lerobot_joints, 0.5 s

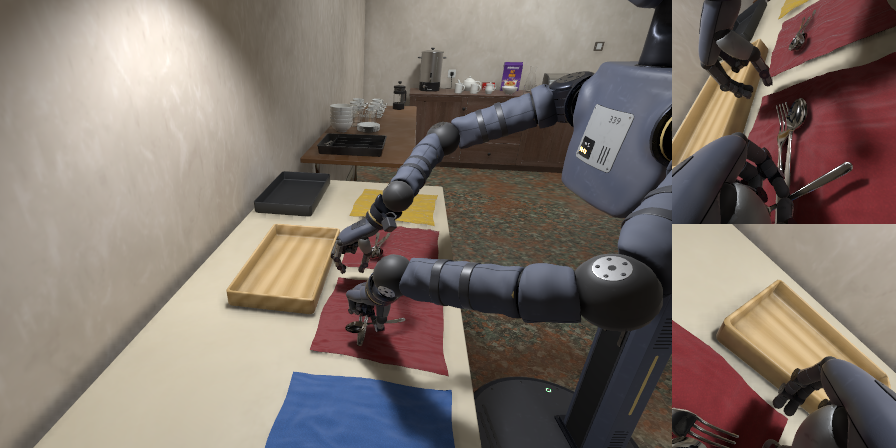R joints 67 19 -90 79 32 -68 80, 624 -52 863, 0 0 -100, 99 -11 0, 30, tips 15 24 124, 23 69 125, 7 70 125, -10 41 66, -21 39 59. L joints 59 35 -79 72 95 -46 -46, 583 132 833, 0 0 -100, -35 94 0, 0, tips 18 -36 107, 19 -52 108, 6 -45 64, -10 -42 57, -22 -41 52. Torso joints 754. Base. Camera 654 808 1409, 1 -90 -44, -100 -1 -1
{"right_j1.pos": 66.6, "right_j2.pos": 19.1, "right_j3.pos": -90.4, "right_j4.pos": 79.2, "right_j5.pos": 32.3, "right_j6.pos": -67.7, "right_j7.pos": 79.9, "right_grip.pos": 32, "right_thumb_x.pos": 15.0, "right_thumb_y.pos": 24.0, "right_thumb_z.pos": 124.1, "right_index_x.pos": 23.5, "right_index_y.pos": 69.2, "right_index_z.pos": 125.0, "right_middle_x.pos": 6.7, "right_middle_y.pos": 69.8, "right_middle_z.pos": 125.5, "right_ring_x.pos": -9.7, "right_ring_y.pos": 40.5, "right_ring_z.pos": 66.3, "right_little_x.pos": -21.3, "right_little_y.pos": 39.3, "right_little_z.pos": 59.2, "left_j1.pos": 59.2, "left_j2.pos": 35.3, "left_j3.pos": -79.5, "left_j4.pos": 72.1, "left_j5.pos": 94.8, "left_j6.pos": -46.1, "left_j7.pos": -46.0, "left_grip.pos": 0, "left_thumb_x.pos": 17.7, "left_thumb_y.pos": -36.2, "left_thumb_z.pos": 106.6, "left_index_x.pos": 19.4, "left_index_y.pos": -51.6, "left_index_z.pos": 107.8, "left_middle_x.pos": 6.4, "left_middle_y.pos": -44.5, "left_middle_z.pos": 63.9, "left_ring_x.pos": -10.4, "left_ring_y.pos": -42.4, "left_ring_z.pos": 57.1, "left_little_x.pos": -21.9, "left_little_y.pos": -41.5, "left_little_z.pos": 51.8, "t1.pos": 754.5, "forward.pos": 0.0, "left.pos": 0.0, "turn_left.pos": 0.0}

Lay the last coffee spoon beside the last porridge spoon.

{"right_j1.pos": 66.6, "right_j2.pos": 19.2, "right_j3.pos": -90.4, "right_j4.pos": 79.4, "right_j5.pos": 32.3, "right_j6.pos": -67.9, "right_j7.pos": 79.9, "right_grip.pos": 32, "right_thumb_x.pos": 15.1, "right_thumb_y.pos": 23.9, "right_thumb_z.pos": 124.1, "right_index_x.pos": 23.5, "right_index_y.pos": 69.3, "right_index_z.pos": 125.1, "right_middle_x.pos": 6.7, "right_middle_y.pos": 69.7, "right_middle_z.pos": 125.5, "right_ring_x.pos": -9.8, "right_ring_y.pos": 40.6, "right_ring_z.pos": 66.3, "right_little_x.pos": -21.1, "right_little_y.pos": 39.3, "right_little_z.pos": 59.3, "left_j1.pos": 60.8, "left_j2.pos": 38.3, "left_j3.pos": -85.3, "left_j4.pos": 81.8, "left_j5.pos": 73.5, "left_j6.pos": -36.8, "left_j7.pos": -7.7, "left_grip.pos": 1, "left_thumb_x.pos": 18.2, "left_thumb_y.pos": -41.0, "left_thumb_z.pos": 104.3, "left_index_x.pos": 20.0, "left_index_y.pos": -47.8, "left_index_z.pos": 105.7, "left_middle_x.pos": 6.4, "left_middle_y.pos": -44.6, "left_middle_z.pos": 64.0, "left_ring_x.pos": -10.6, "left_ring_y.pos": -42.6, "left_ring_z.pos": 57.1, "left_little_x.pos": -21.5, "left_little_y.pos": -41.5, "left_little_z.pos": 51.7, "t1.pos": 753.4, "forward.pos": 0.0, "left.pos": 0.0, "turn_left.pos": 0.0}
